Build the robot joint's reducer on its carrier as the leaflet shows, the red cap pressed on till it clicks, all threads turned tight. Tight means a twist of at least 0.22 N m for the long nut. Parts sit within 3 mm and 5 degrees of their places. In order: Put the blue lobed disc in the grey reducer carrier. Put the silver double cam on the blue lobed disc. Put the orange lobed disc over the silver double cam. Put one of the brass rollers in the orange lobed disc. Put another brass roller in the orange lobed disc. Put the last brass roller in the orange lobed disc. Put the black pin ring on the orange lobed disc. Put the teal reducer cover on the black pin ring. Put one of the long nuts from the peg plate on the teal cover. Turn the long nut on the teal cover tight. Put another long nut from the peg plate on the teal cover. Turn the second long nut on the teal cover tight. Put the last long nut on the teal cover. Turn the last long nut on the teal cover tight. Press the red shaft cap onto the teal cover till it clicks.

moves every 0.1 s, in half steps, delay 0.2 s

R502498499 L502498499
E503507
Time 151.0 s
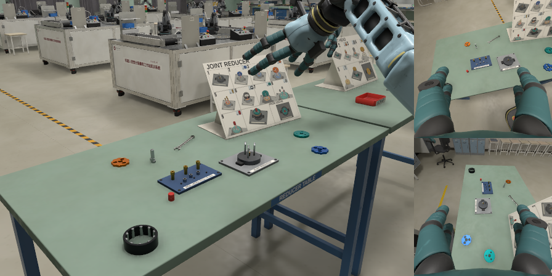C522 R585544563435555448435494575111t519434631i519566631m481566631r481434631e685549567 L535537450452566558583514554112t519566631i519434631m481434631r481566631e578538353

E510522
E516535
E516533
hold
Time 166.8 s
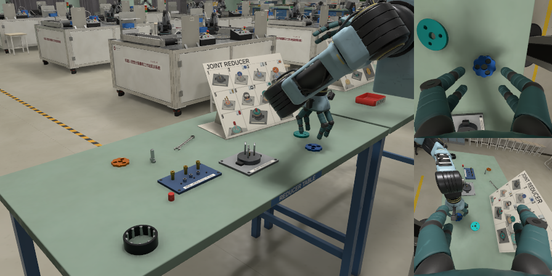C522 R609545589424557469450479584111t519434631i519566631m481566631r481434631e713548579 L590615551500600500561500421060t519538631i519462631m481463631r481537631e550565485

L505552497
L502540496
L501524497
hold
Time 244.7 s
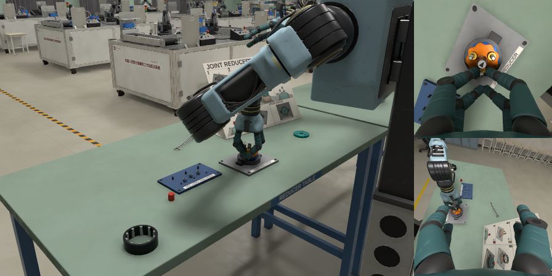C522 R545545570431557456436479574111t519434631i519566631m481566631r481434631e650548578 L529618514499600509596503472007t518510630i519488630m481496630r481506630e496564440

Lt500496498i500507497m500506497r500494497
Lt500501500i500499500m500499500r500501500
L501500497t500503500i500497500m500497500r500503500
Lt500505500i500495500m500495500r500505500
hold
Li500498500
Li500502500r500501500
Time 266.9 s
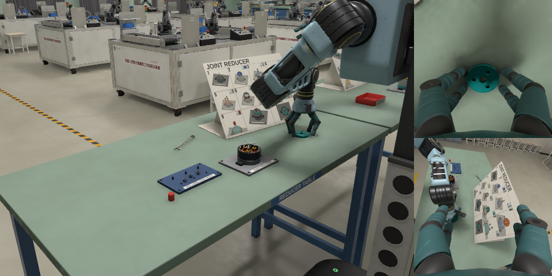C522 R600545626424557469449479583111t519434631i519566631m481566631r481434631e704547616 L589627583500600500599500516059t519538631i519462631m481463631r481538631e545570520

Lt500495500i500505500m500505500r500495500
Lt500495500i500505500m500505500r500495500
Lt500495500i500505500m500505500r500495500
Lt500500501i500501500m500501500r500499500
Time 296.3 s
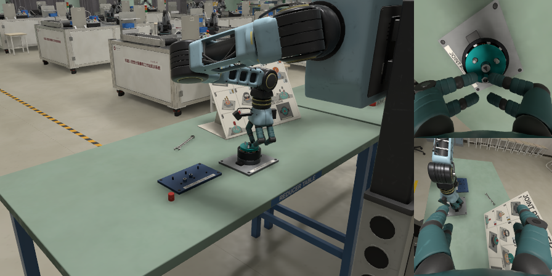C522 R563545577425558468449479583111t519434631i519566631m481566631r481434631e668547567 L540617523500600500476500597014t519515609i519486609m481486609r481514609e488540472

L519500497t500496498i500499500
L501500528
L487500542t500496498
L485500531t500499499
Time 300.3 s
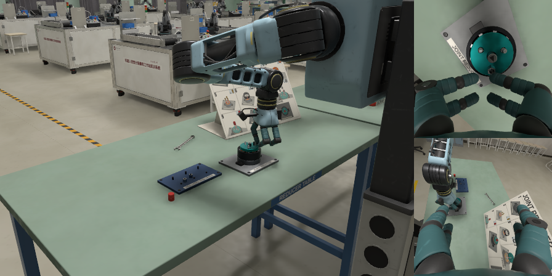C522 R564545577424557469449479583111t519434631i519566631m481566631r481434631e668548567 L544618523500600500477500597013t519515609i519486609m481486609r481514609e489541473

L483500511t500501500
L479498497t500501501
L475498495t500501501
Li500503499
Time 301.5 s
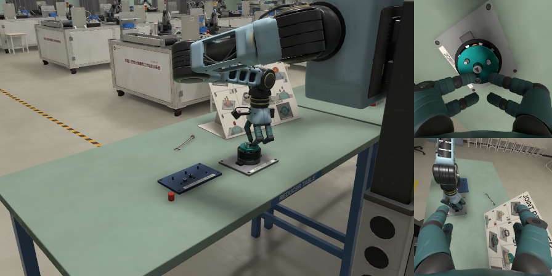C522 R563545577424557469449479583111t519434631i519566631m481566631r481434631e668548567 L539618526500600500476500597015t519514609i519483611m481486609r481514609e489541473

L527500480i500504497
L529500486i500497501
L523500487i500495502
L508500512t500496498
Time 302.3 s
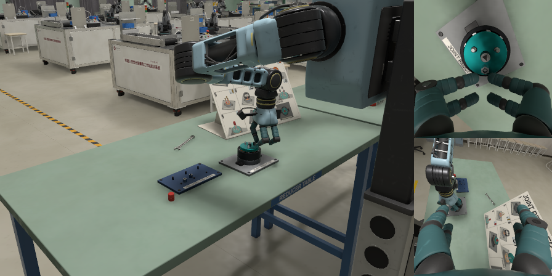C522 R564545577424558469449479583111t519434631i519566631m481566631r481434631e668548567 L543618526500600500476500597011t519514609i519486609m481486609r481514609e490542474

L477498491
L481500474i500502499
L493500459i500504498
L509500466
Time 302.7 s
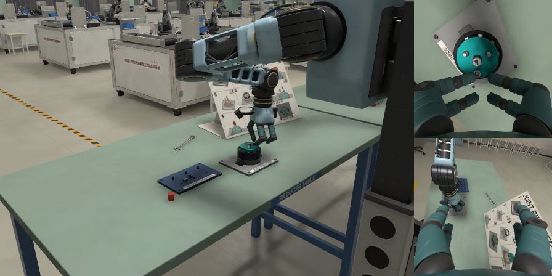C522 R564545577424557469449479583111t519434631i519566631m481566631r481434631e668548567 L541617527500600500476500597016t519514609i519482611m481486609r481514609e490540475

L525500479
L529500486t500499500i500501500
L526500488i500499500
L512498511t500495498i500499500
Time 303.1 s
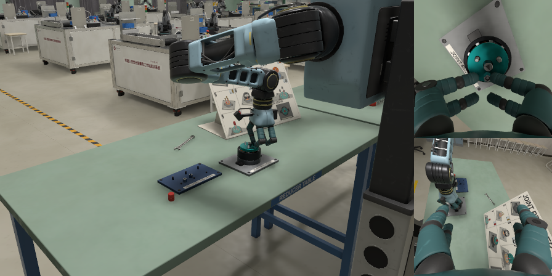C522 R563545578425558469449479584111t519434631i519566631m481566631r481434631e668548567 L541618523500600500476500597015t519518610i519486609m481486609r481514609e488540472

L495498537t500495498
L485498539
L483500521t500500501
L481500503t500501500
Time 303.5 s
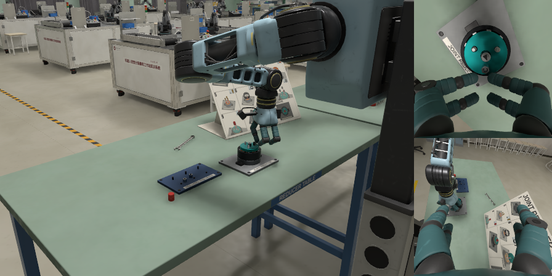C522 R564545577424557469449479583111t519434631i519566631m481566631r481434631e668548567 L543617526500600500476500597012t519513609i519486609m481486609r481514609e490541475

L477500494500498500500t500501500
L482498488500488500500t500501500i500503499
L489498483500478500500
L498496489502468499500i500505499
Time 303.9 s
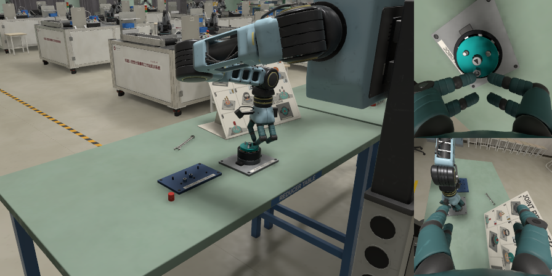C522 R564545577424557469449479583111t519434631i519566631m481566631r481434631e668548567 L541617527500600499475500597015t519514609i519482610m481486609r481514609e490541475

L501494494500466500500i500504499
L503494498500474500500i500503499
hold
Li500500499
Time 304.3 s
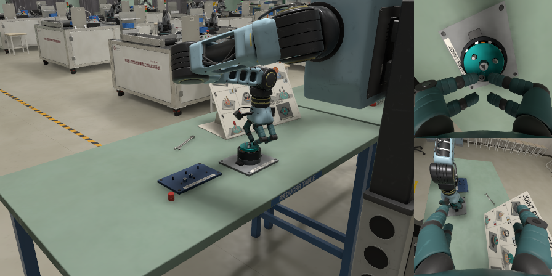C522 R563545577424558469449479583111t519434631i519566631m481566631r481434631e668548567 L540617526500600500459500591012t519514609i519486609m481486609r481514609e488541473

Li500499500
hold
Li500499501
Lt500495500i500504501m500505500r500495500
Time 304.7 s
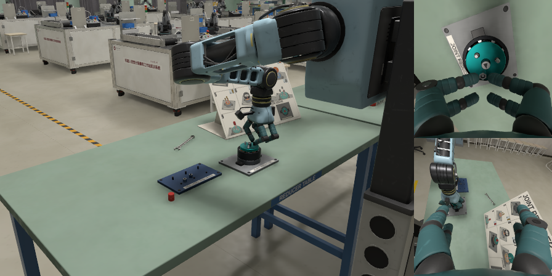C522 R563545577424557469449479583111t519434631i519566631m481566631r481434631e668548567 L540617526500600500456500590011t519514609i519487608m481486609r481514609e489541473

hold
Lt500495500i500505500m500505500r500495500
L499498498t500495500i500500499m500505500r500495500
Lt500501500i500500499m500505500r500495500
Lt500500499i500502499m500500499r500500499
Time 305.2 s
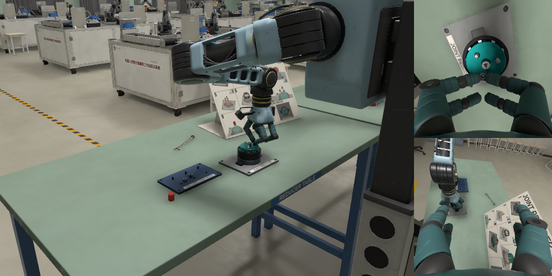C522 R563545577424557469449479583111t519434631i519566631m481566631r481434631e668548567 L540616526500600500456500590004t519510609i519490610m481491609r481510609e489541473

Lt500498498i500506497m500502497r500497497
hold
Li500504498m500503498
Lt500497499i500504498
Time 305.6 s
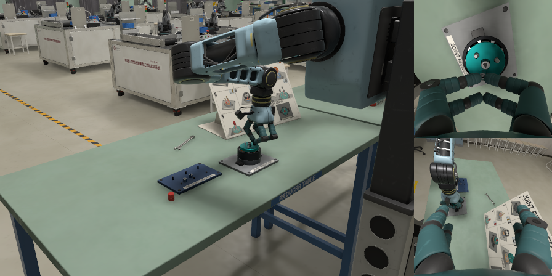C522 R563545577424557469449479583111t519434631i519566631m481566631r481434631e668548567 L540616526500600499456500590002t519509608i519491608m481493608r481507608e489541473

Li500505497m500503498r500497498
Lt500497498i500506497m500504498
Lt500496498i500507496m500505497r500496497
hold
Lt500495497i500508495m500505497r500494496
Li500509494m500506496
Lt500495496r500493495
Lt500494496i500510493m500507495r500493495
hold
Lt500493495i500511492m500508494r500492494
hold
Li500512491m500509493r500491493
Lt500492494i500513490r500490492
hold
Li500514489m500510492
Lt500491493m500511491r500489491
Li500515488
Lt500490492i500516487m500512490r500488490
hold
Li500516486m500512489r500487489
hold
Lt500489491i500517485m500513488r500486488
hold
Lt500488490i500518484m500514487r500486487
Li500519483m500515486r500485486
hold
Lt500487489i500520481m500515485r500484485
hold
Lt500487488i500520480m500516484r500484484
L501502497500508500500
L501502494500516500500t500486488i500521479m500517483r500483483
L501502494500524500500
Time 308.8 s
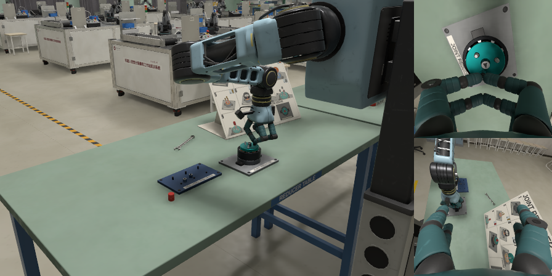C522 R563545577424557469449479583111t519434631i519566631m481566631r481434631e668548567 L540616526500600499456500590000t519508609i519491609m481495607r481505607e489541473

L501502494502526499500t500486487i500522478m500517482r500482482
L500502493502528499500
L500502493502528499500t500485486i500522477m500518481r500482481
L500502493500528500500i500523476m500518480r500481480
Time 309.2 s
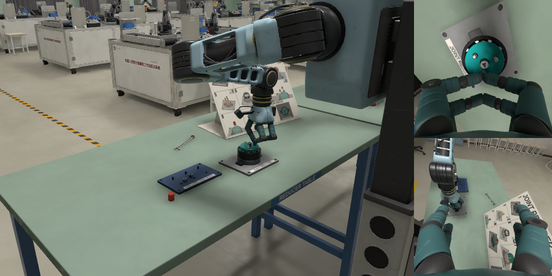C522 R563545577424557469449479583111t519434631i519566631m481566631r481434631e668548567 L540616525500600499465500594000t519508609i519491609m481496607r481505607e488541473

L500502493500528500500
L500502493500528500500t500484485i500523475m500519479r500481479
L500502493500526500500
L501502494500520500500
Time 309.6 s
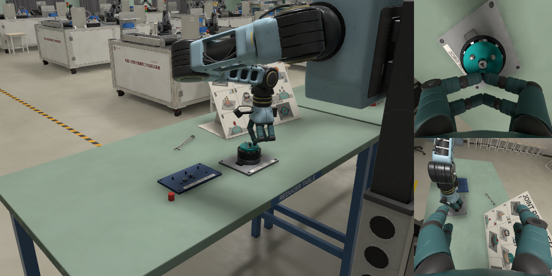C522 R564545577424557469449479583111t519434631i519566631m481566631r481434631e668548567 L540616525500600500478500598000t519508609i519491609m481496607r481505607e488540473

hold
hold
hold
hold
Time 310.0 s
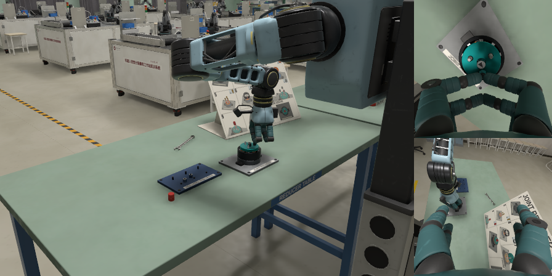C522 R563545577424557469449479583111t519434631i519566631m481566631r481434631e668548567 L540616524499600500490500600000t519508609i519491609m481496607r481505607e488539473

L501500497500500500500
hold
hold
hold
Lt500490491i500516485m500513488r500487488
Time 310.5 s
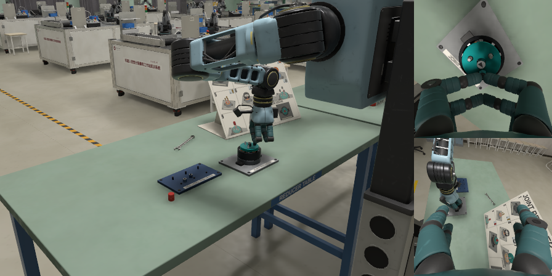C522 R563545577424557469449479583111t519434631i519566631m481566631r481434631e668548567 L540616524499600500491500600000t519508609i519491609m481496607r481505607e488539473

Lt500498499i500503498m500502498r500498498
Lt500502500i500498500m500498500r500502500
Lt500504500i500496500m500495500r500505500
Lt500507500i500492500m500492500r500508500
Li500495501m500492501r500508501
Li500498500
Lm500497501
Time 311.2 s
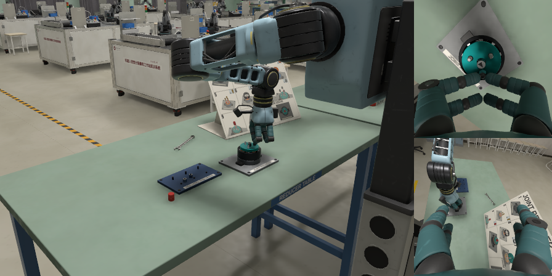C522 R563545577424557469449479583111t519434631i519566631m481566631r481434631e668548567 L541616524499600500491500600008t519512609i519487609m481490607r481510608e488539473

hold
Lr500500501
Lm500500501
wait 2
L488476493502494499500t500502500i500498500m500498500r500502500
L474456486504482499500
L445452471512462500500
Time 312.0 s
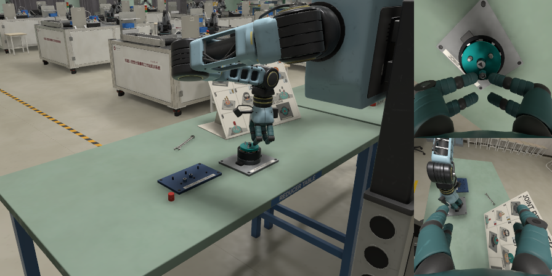C522 R563545577424557469449479583111t519434631i519566631m481566631r481434631e668548567 L540616524499600500491500600014t519515609i519485609m481485609r481515609e488539473

L420462459521444499500
L405478450529432500500
L404488448532426501500
L408496450529422500500
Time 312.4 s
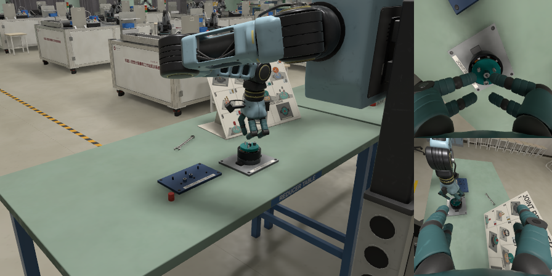C522 R563545577424557468449479583111t519434631i519566631m481566631r481434631e668548567 L531609520499600507469493595018t519517609i519483609m481483609r481517609e482536464

L410500454522418497500
L409500456514416496500
L409500456506416491500
L408500458500416488500
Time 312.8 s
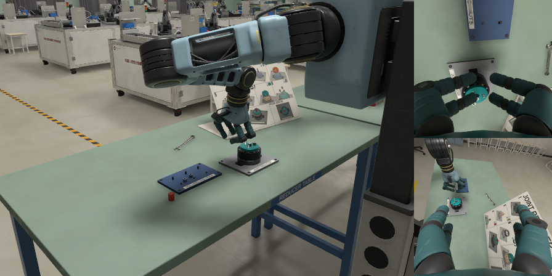C522 R563545577424557469449479583111t519434631i519566631m481566631r481434631e668548567 L515608512493597522431480569018t519517609i519483609m481483609r481517609e476536443

L408502458493418486500
L408506458484420482500
L409516459477422479500
L417536464477428479500e500498493
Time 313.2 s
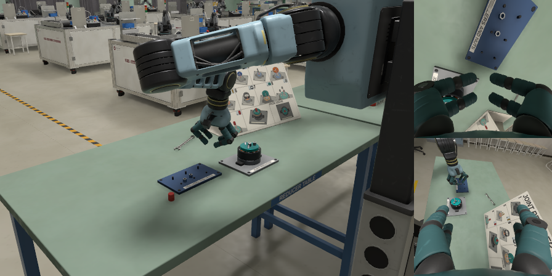C522 R563545577424557469449479583111t519434631i519566631m481566631r481434631e668548567 L500609505490598517405486529018t519517609i519483609m481483609r481517609e476535429

L429554468481436482500
L451560477488450489500
L472554487494464494500
L490536492
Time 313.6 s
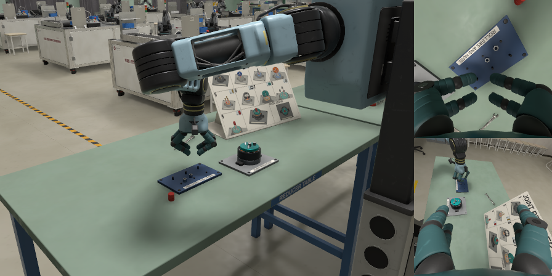C522 R563545577424558469449479583111t519434631i519566631m481566631r481434631e668548567 L486615499499600502401499489018t519517609i519483609m481483609r481517609e476534426

hold
hold
hold
hold
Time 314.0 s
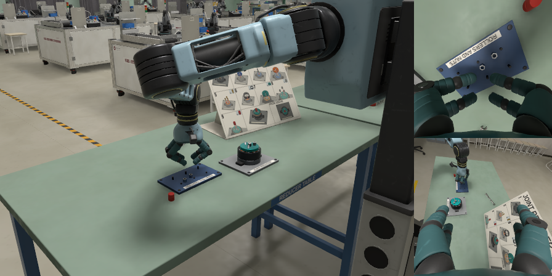C522 R563545577424558469449479583111t519434631i519566631m481566631r481434631e668548567 L484621498500600500403500478018t519517609i519483609m481483609r481517609e476537427

hold
hold
L502500499
L503500501
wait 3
L502510499
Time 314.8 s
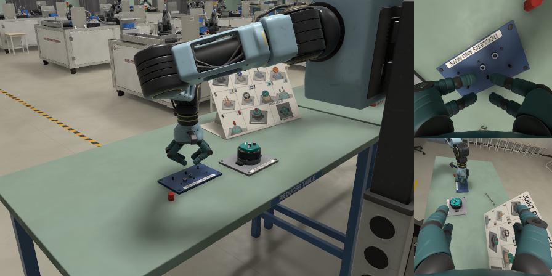C522 R563545577424558469449479583111t519434631i519566631m481566631r481434631e668548567 L484621498500600500402500478018t519517609i519483609m481483609r481517609e476537428

L502524499500502500500
L502538499
L502546499500502500500
L502542499
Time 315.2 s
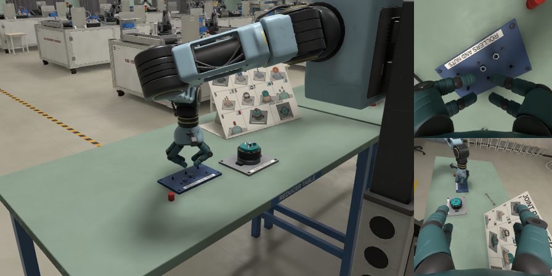C522 R563545577424558469449479583111t519434631i519566631m481566631r481434631e668548567 L485623498500600500402500478018t519517609i519483609m481483609r481517609e476538428

L502532499
L502518499
hold
hold
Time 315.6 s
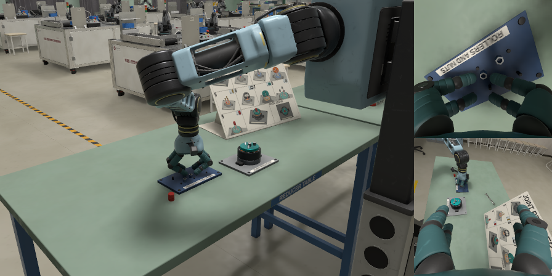C522 R563545577424558469449479583111t519434631i519566631m481566631r481434631e668548567 L485630498500600500402500479018t519517609i519483609m481483609r481517609e477541430

hold
L501502497t500495500i500505500m500505500r500495500
L499504498
Lt500495500i500505500m500505500r500495500
Lt500495500i500505500m500505500r500495500
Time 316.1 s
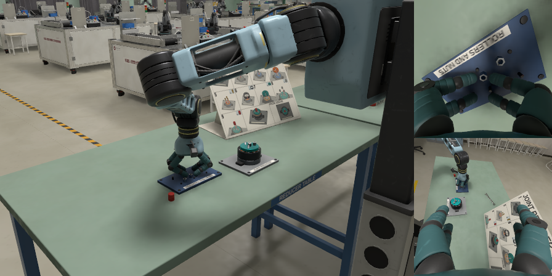C522 R563545577424558469449479583111t519434631i519566631m481566631r481434631e668548567 L485631498500600500402500479013t519514609i519485609m481485609r481515609e477541430

L501500497t500499500i500500501m500505500r500495500
Lt500501500i500499500m500505500r500495500
Lm500505500r500495500
Lt500499499i500502499m500501499r500499499
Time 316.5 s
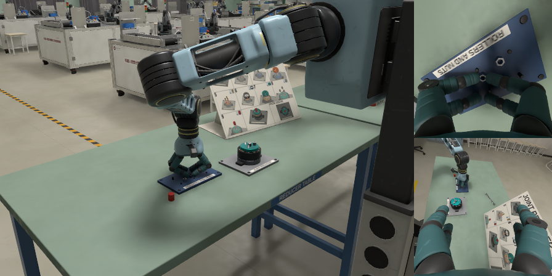C522 R563545577424557469449479583111t519434631i519566631m481566631r481434631e668548567 L484631498500600500402500479007t519511609i519488609m481491609r481509609e477541431

Lt500496498i500505497m500502497r500498497
Lt500495497i500508495m500505495r500495495
L502486499t500495497i500508495m500506495r500494495
L502462499t500495497
L509430503505496504500
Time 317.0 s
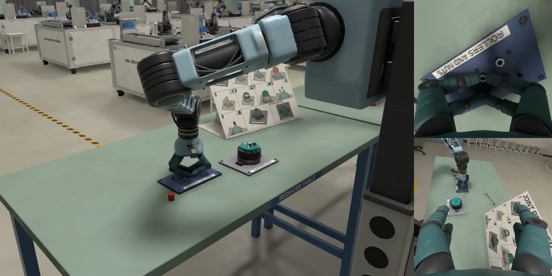C522 R563545577424558469449479583111t519434631i519566631m481566631r481434631e668548567 L484631498500600500402500479005t519511608i519489608m481494607r481506607e477541430

L520402513511490510500
L545396528520484513500e494466487
L575408549529480515500
L600434569528478510500
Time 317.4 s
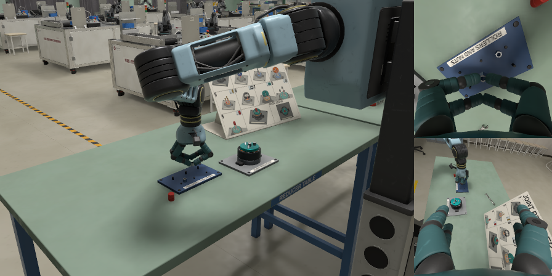C522 R563545577424557469449479583111t519434631i519566631m481566631r481434631e668548567 L486619500497600504403498476005t519510608i519489608m481494607r481506607e477538427

L617462584522478500500
L624484591505476490500
L626496594486476483500
L618506590474478481500
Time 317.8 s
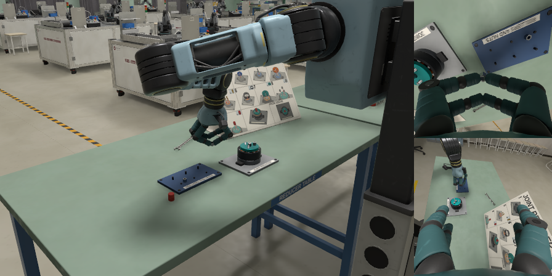C522 R563545577424558469449479583111t519434631i519566631m481566631r481434631e668548567 L499609510490598516406496465005t519510608i519489608m481494607r481506607e476537432

L608514578473484484500
L584522560482488490500e549522609
L555530536490492495500
L527528516
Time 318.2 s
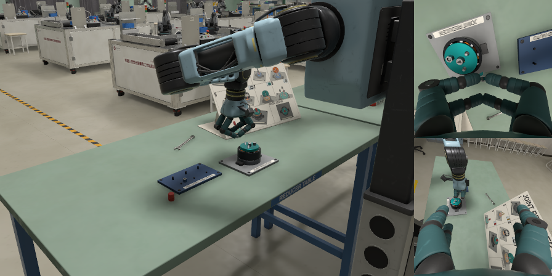C522 R563545577425558469449479583111t519434631i519566631m481566631r481434631e668548567 L521611526499600503412500453005t519510608i519489608m481494607r481506607e481543457

L509518503
L502508499
hold
hold
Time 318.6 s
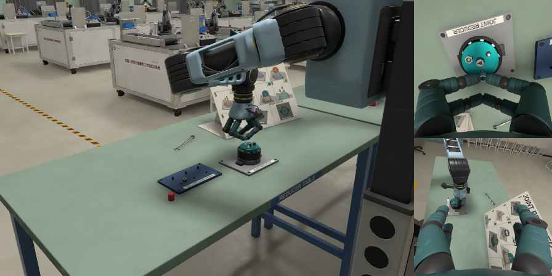C522 R563545577424558469449479583111t519434631i519566631m481566631r481434631e668547567 L526615530500600499413500450005t519510608i519489608m481494607r481506607e486546466

hold
hold
hold
hold
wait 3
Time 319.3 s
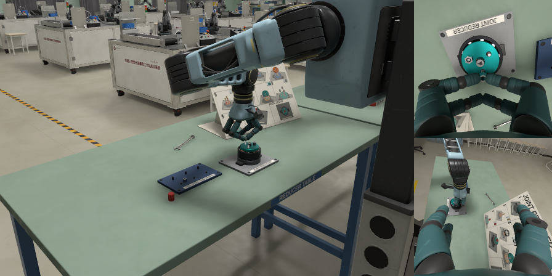C522 R563545577424557469449479583111t519434631i519566631m481566631r481434631e668548567 L526615530500600500413500450005t519510608i519489608m481494607r481506607e486546466

L499502496501500502500
L499504496
L501508497
L501510497
L501510497
L501508497
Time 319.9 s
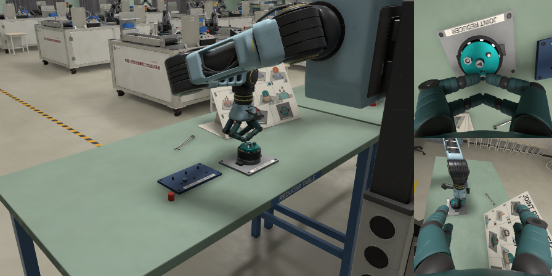C522 R563545577424557469449479583111t519434631i519566631m481566631r481434631e668548567 L526616530499600500413500450005t519510608i519489608m481494607r481506607e486546466

hold
hold
hold
Lt500497498i500506497m500504498r500496498
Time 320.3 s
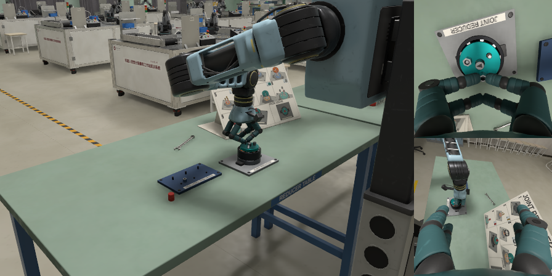C522 R563545577424557469449479583111t519434631i519566631m481566631r481434631e668548567 L526617530500600500413500450006t519511608i519489609m481494607r481506607e487547466

Lt500499499i500502499m500501499r500499499
Lt500501500i500499500m500499500r500501500
Lt500503500i500497500m500497500r500503500
Lt500503500i500497500m500497500r500503500
hold
Lm500496500r500504500
Lm500496501r500504501
Lm500496501r500504501
hold
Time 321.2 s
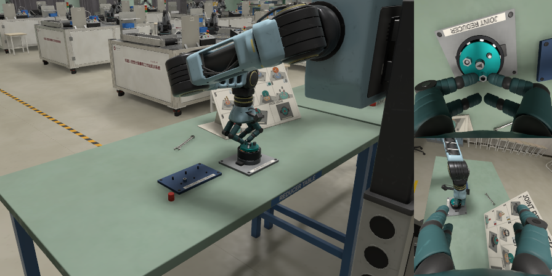C522 R563545577424557469449479583111t519434631i519566631m481566631r481434631e668548567 L526617530500600500413500450012t519514609i519486609m481490608r481510608e487547466

Lr500502501
Lm500499501
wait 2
L509498499502488499500
L516496502502474499500
L508496509502464499500
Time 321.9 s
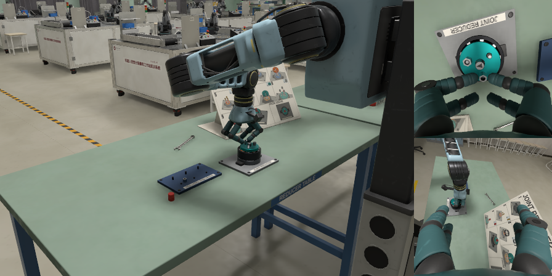C522 R563545577424557469449479583111t519434631i519566631m481566631r481434631e668548567 L526617530499600500413500450012t519514609i519486609m481486609r481514609e487547466

L495498515499462498500t500499500
L493498519500470500500
L495498518t500496499
L482498498t500495498
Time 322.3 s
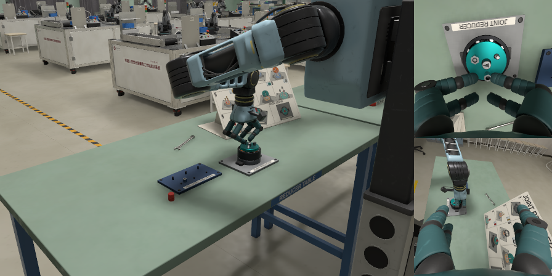C522 R563545577425558469449479583111t519434631i519566631m481566631r481434631e668548567 L527617531500600500423500437016t519517610i519486609m481486609r481514609e488548467

L466498474t500495498
L470498465
L488500470t500501500
L506500477
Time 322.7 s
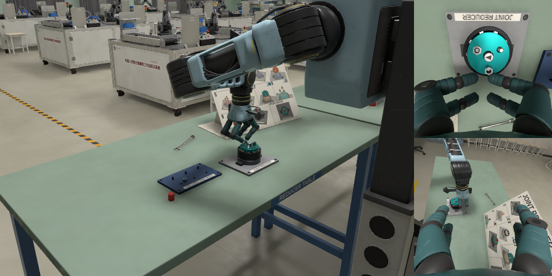C522 R564545578424557468449479584111t519434631i519566631m481566631r481434631e668548567 L524617532500600500427500431012t519513609i519486609m481486609r481514609e487548466

L518500481
L532500494i500503499
L538500511
L524500522i500505498
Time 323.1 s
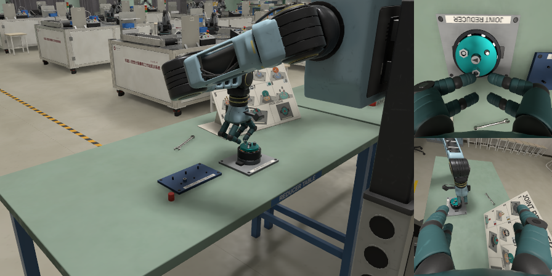C522 R563545578424557468449479584111t519434631i519566631m481566631r481434631e668548567 L523617529500600500428500431016t519514609i519482610m481486609r481514609e485548463

L503500527i500502499
L496500527i500500501
L494500523t500497499i500499500
L483500499t500496498i500499500
